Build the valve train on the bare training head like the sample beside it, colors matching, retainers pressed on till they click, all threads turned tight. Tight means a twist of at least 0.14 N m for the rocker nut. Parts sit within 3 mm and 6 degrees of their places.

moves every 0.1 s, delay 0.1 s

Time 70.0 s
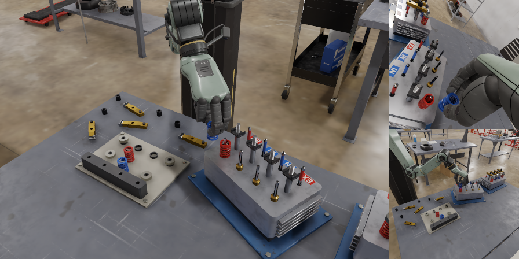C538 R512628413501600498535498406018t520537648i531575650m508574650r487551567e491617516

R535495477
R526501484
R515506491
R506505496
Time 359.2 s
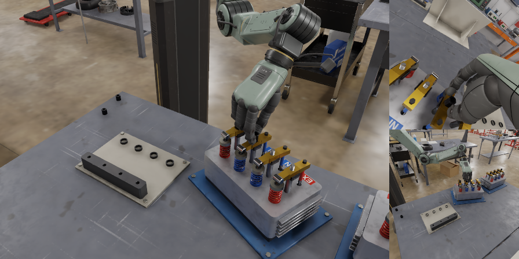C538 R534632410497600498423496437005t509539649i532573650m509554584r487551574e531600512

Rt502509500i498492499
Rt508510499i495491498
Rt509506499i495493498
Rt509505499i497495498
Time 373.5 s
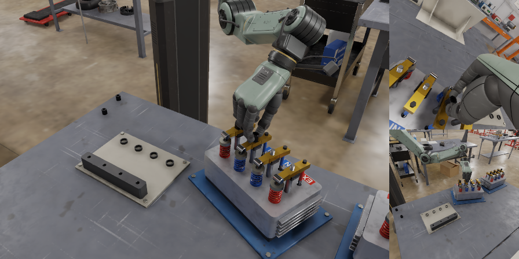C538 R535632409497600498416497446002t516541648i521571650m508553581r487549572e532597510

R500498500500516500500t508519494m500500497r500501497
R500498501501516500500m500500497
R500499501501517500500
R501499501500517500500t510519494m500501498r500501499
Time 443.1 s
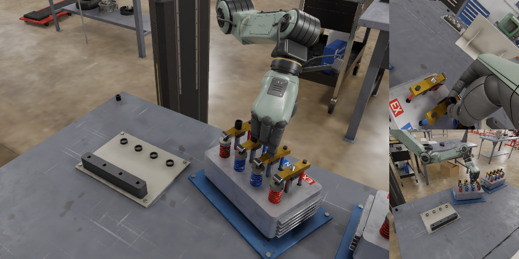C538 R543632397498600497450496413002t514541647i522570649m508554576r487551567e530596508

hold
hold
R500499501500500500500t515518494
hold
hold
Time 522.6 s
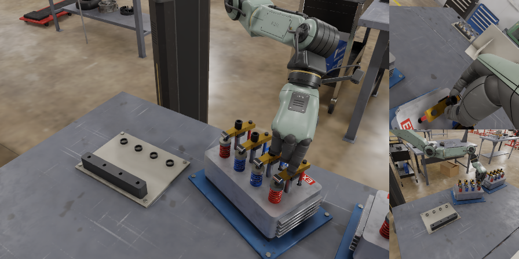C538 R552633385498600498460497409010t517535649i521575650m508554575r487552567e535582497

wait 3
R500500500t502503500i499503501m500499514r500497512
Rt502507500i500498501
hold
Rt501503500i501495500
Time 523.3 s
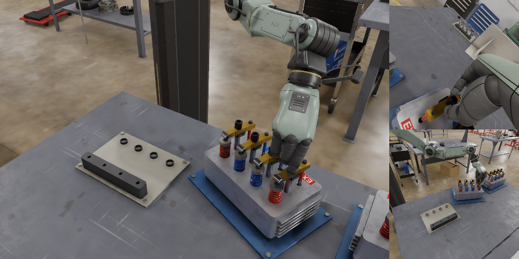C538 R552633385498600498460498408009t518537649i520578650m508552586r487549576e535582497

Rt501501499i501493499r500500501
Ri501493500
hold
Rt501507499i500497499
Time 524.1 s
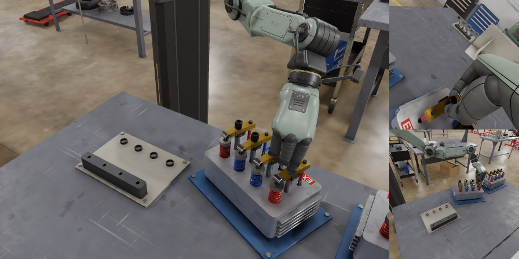C538 R552632385498600498460497408005t518539649i521573650m508553586r487549577e535582497

Rr500500497
Rm500500496r500500497
Rm500500496r500501497
hold
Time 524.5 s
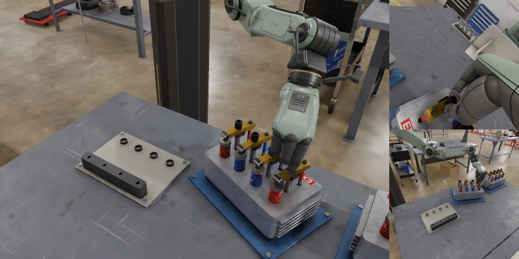C538 R552632385498600498460497408005t518539649i521573650m508553582r487549574e535582497

Rm500500496r500501497
hold
Rm500500497r500501497
hold
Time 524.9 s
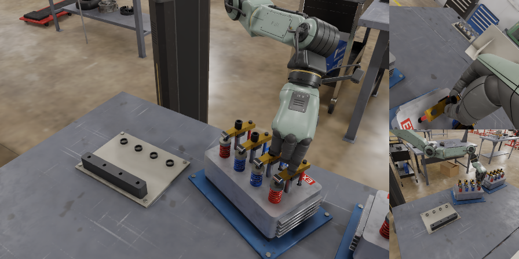C538 R552632385498600498460497408005t518539649i521573650m508553578r487550570e535582497

Rt501508498m500500501r500500501
Rt500500499i500500499m500500503r500499503
Rt500495500i501505500m500500504r500499504
Rt496496500i503504500m500500504r500499503
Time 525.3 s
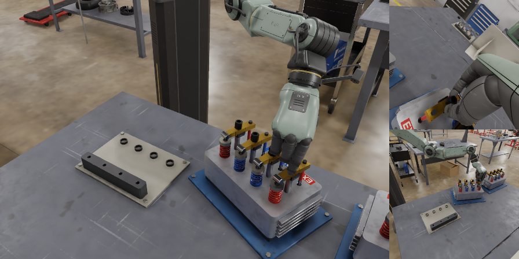C538 R552633385498600498460497408006t518538649i521573650m508553579r487550571e535582497

Rt491500500i509501500m500500503r500500503
Rt486505500i512496500m500500503
Rt487508500i512493500r500500502
Rt493508500i506492500m500500502r500500502
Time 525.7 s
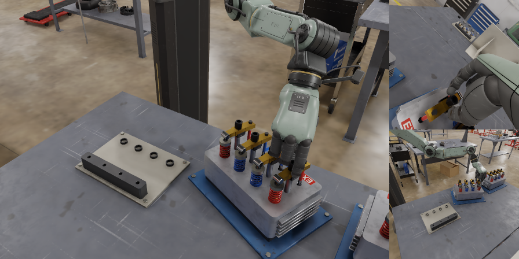C538 R552633385498600498460498408007t507538649i532574650m508553583r487550574e535582497

Rt501509500i500492499
Rt507510499i495491498m500500501
Rt509509499i495491498m500500501r500500501
Rt508504500i497496499
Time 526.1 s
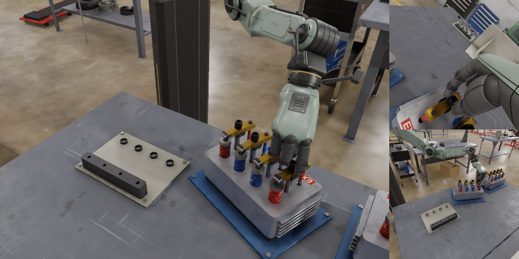C538 R552633385498600498460498408000t505547649i533565650m508553584r487549576e535582497

Rt508503500i497497499
Rt509503499i496497498m500500501
Rt510503499i495497498r500500501
Rt510503498i494497498
Rt511504498i494497498
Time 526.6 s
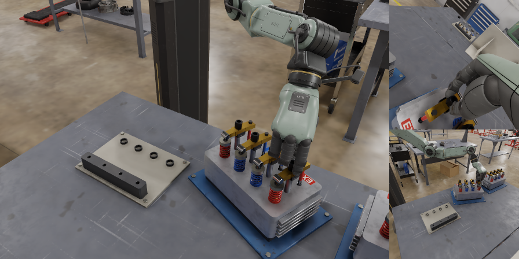C538 R552633385498600498460498408000t509544649i530567650m508553585r487549577e535582497

Rt511505498i494496498
Rt512507498
hold
Rt506497500i497504500
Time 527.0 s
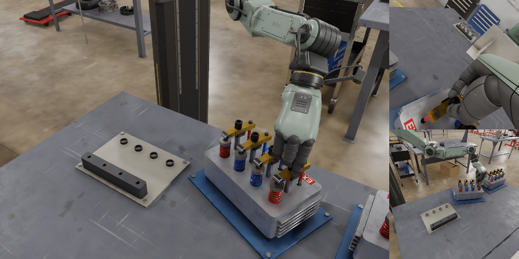C538 R553633384498600498461498408003t514540648i523571650m508553586r487549577e535582497

Rt506494500i497507500
Rt504495500i499506500
Rt496498500i506502500
Rt488504500i512497500
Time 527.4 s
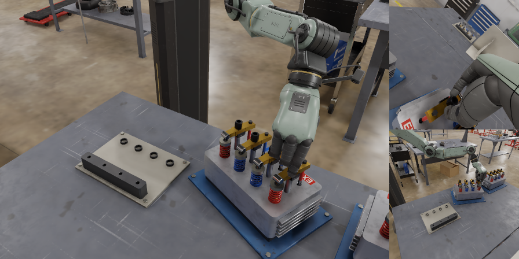C538 R552633384498600498460498408011t518535648i521577650m508553586r487549577e535582497

Rt485508500i514493500
R502500500t489509500i509491500
R501500500t497509500i502492499
Rt505509500i497491498
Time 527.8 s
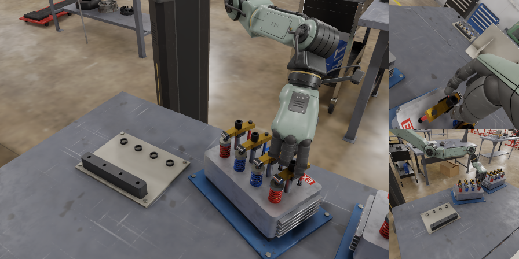C538 R552633384498600498460498408003t503540649i536571650m508553586r487549577e535582497

Rt509509500i495491498
R499499500t508505500i496495499
Rt507504500
Rt508503499i496497498
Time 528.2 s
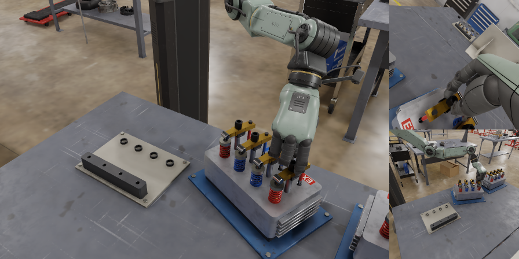C538 R552633385498600498460498409000t506546649i533565650m508553586r487549577e535582497

R500500500t509503499i496497498
Rt510503498i494497498
Rt510504498i494497498
Rt511505498i494496498
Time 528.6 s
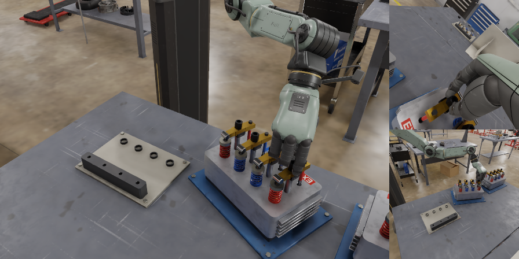C538 R552633385498600498460498408000t509543649i529568650m508553586r487549577e535582497

Rt512506498
hold
Rt507507498i499495498
Rt506501499i498501499
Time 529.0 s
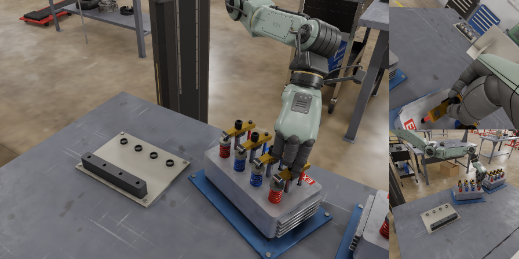C538 R553633384498600498461498408003t514539648i523571650m508553586r487549577e535582497

Rt506495500i497506500
Ri497507501
hold
Rt501498501i500502500
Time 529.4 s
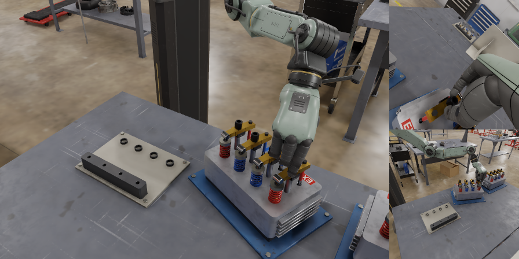C538 R552633384498600498460498408011t519535648i521577651m508553586r487549577e535582497

Rt499499500
Rt500500501
Rt500501500m500500501
R501500500t501500500i499500500m499499504r500499502
hold
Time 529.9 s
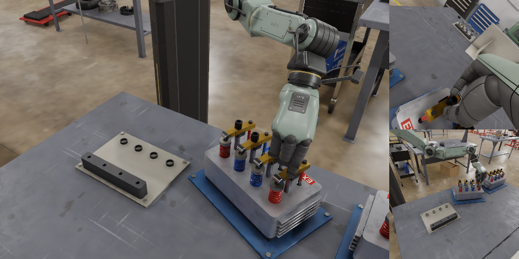C538 R552633384498600498460498408013t519534649i521579651m508553586r487549577e535582497

R499500500t501499500m500500502r500499502
R499500500t501497500i500501499m500500501
Ri499501499
R500501500
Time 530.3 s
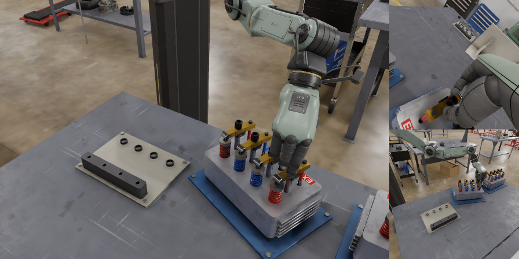C538 R552633384498600498460498408014t519533649i521580650m508552589r487548580e535582497

Rt500498500i499501500
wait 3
R500501500
hold
R500501500t501500500
Rt500501500i500499500
R500502500t501505499i501495499m500500498r500500499
Rt501509498i501491498m500499496r500500496
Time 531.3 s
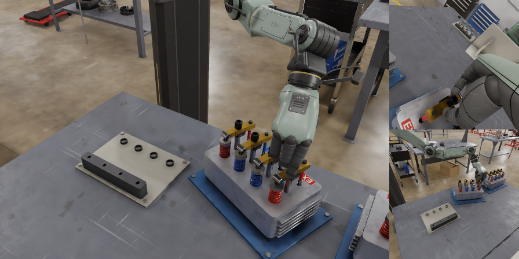C538 R552633384498600498460498408016t519531648i520580650m508552590r487548580e535582497

R500500500t501510498i501491498
Rm500500496r500500496
Rm500500496r500500497
Rt502506499m500500496r500500497
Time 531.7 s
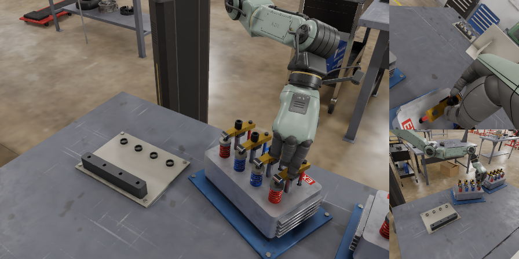C538 R552633384498600498460498408010t518535648i521577649m508552585r487548575e535582497

Rm500500496r500501497
Rm500500496r500501497
Rm500500496r500501497
Rt503507498i501493498m500500497r500501497
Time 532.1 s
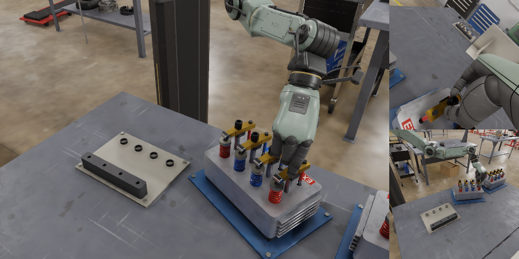C538 R552633384498600498460498408010t518536648i521577650m508552580r487549571e535582497

Ri501492498m500501497r500501497
R500502500r500501498
Rm500502498r500502498
hold
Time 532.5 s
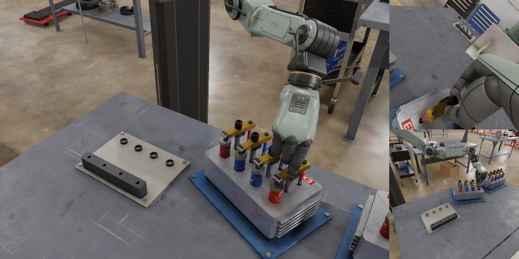C538 R552633384498600498460498408009t518536647i521576649m508553576r487550568e535581497

R500501500500500500500
hold
R500502500
hold
hold
R500502500500500500500
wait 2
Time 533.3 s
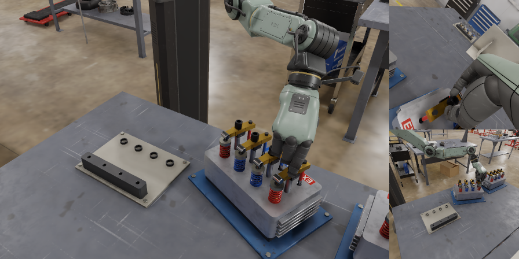C538 R552633384498600498461498408010t518536647i522576649m508554575r487552567e535582497

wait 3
R500500500500500500500i500494498m500500501r500500501
Rt502502500i499498499m500499504r500498504
Rt502495501i499505500m500498509r500496508
Rt502492502i499508501m500499510r500498507
Rt502491501i498509501m500500506r500498508
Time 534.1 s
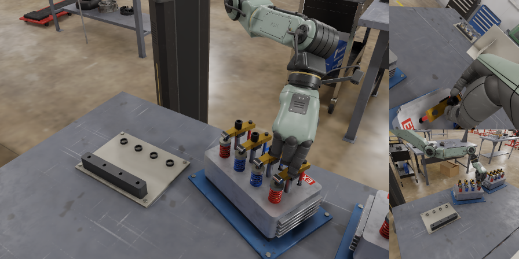C538 R552633384498600498461498408011t518535648i521578649m508552582r487549573e534582497

Rt501492501i499505501m500500503r500500506
Rt501495500m500500503
hold
Rm500500503
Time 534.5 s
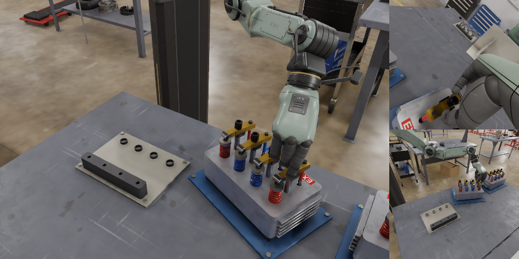C538 R552633384498600498461498408024t519526649i520585650m508552587r487548580e534582497

hold
Rt500501500i500499499
Rt500502500
Ri500499500
R500500500500498500500t500502500
R500500500500490500500t500502500
R500501500500483500500
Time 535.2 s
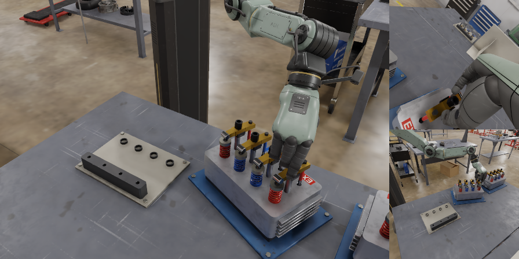C538 R552633384498600498462498407023t520527649i520585650m508552589r487549580e534582497

R500500500500481500500
R499499500501481500500
R499500500501482500500
R500500500500483500500
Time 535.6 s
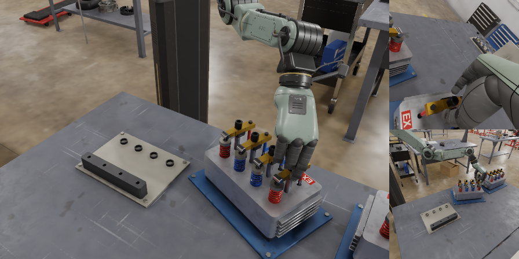C538 R552633384498600499489498401021t520528649i520585650m508552589r487549580e530586498

R500500500500483500500
R500500500500484500500
R500500500500484500500
R500500500501483500500
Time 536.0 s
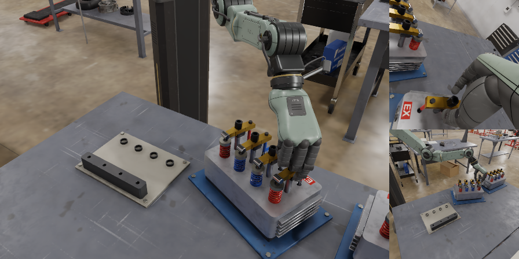C538 R552633384497600498515499401021t520528649i520585650m508552589r487549580e526587498

R500499499501483500500
R499499499500483500500
R499500500500483500500
R500500501501483499500
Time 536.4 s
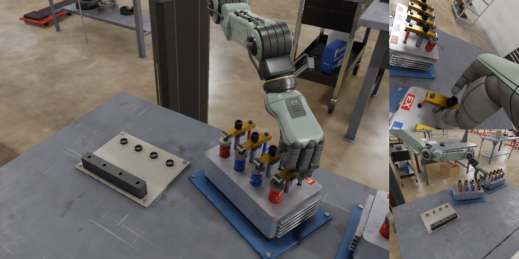C538 R552633384497600498540499409021t520528649i520585650m508552589r487549580e522584495

R500500500501484500500
R500500500500489500500
hold
hold
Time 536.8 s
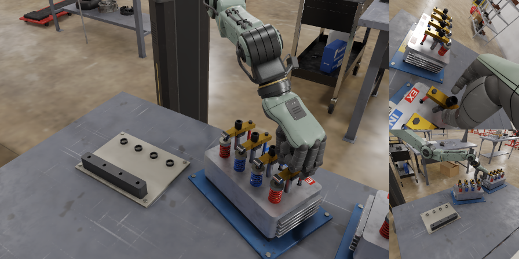C538 R552633384498600498560500420021t520528649i520585650m508552589r487549580e520579492

hold
R500500501
hold
hold
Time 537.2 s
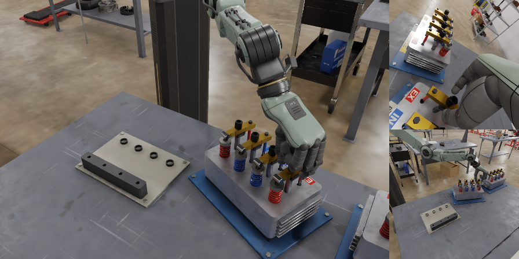C538 R552633384498600498560500420021t520528649i520585650m508552589r487549580e520579492

Ri500498500
Rt500504500i501494500
hold
Rt500504500i501494500
Rt499504500i500494500
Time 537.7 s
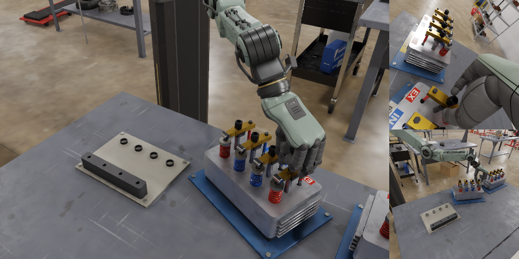C538 R552633384498600498560500420016t520531649i521580650m508552589r487549580e520579492

Rt499504500i500494500
Rt499504500i500494500
Rt500504500i501494500
Rt500504500i501494500
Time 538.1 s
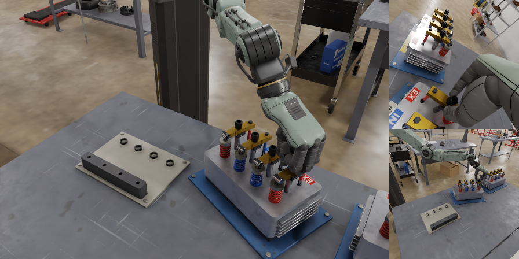C538 R552633384498600498560500420008t519535649i521573651m508552589r487549580e520579492

Rt501500500i500497499
R500501500t501505499i501493498m500500499r500500499
R499502501t501509497i502489496m500500496r500500496
R499502501t501512497i502487496
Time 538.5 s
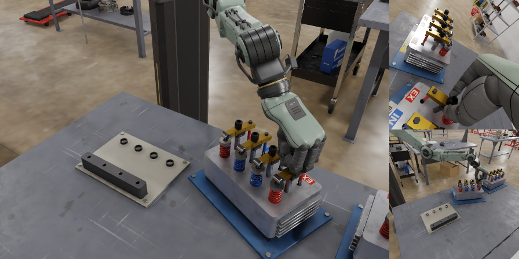C538 R552633384498600498560500420006t519537649i521571651m508552589r487549579e520579492

Rt501511497m500500496r500500496
R500502500m500500496r500500497
Rm500500496r500500497
Rm500500496r500500497
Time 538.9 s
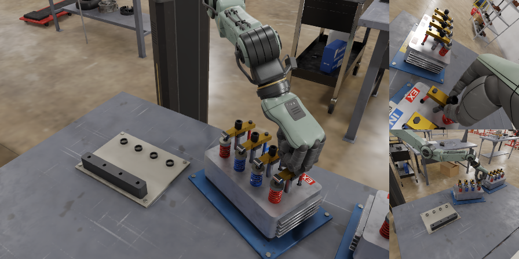C538 R552634384498600498560500420005t520538648i521571650m508552583r487549574e520579492

Rm500500496r500501497
hold
Rm500500496r500501497
hold
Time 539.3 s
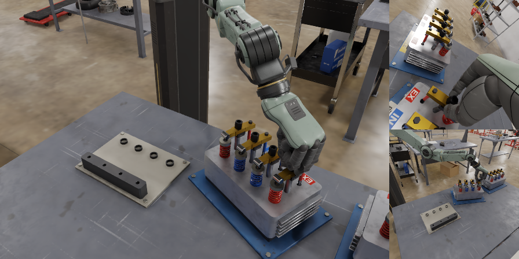C538 R552634384498600498560500420005t520538648i521571650m508552579r487550571e520579492

Rm500501498r500501497
hold
hold
hold
hold
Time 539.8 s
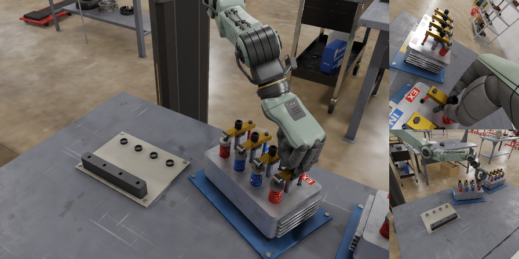C538 R552634384498600498560500420005t520538648i521571650m508553577r487551568e520579492

R500502501501502500500
R500502501500508500500
R500502500500513500500
R500502500500515500500
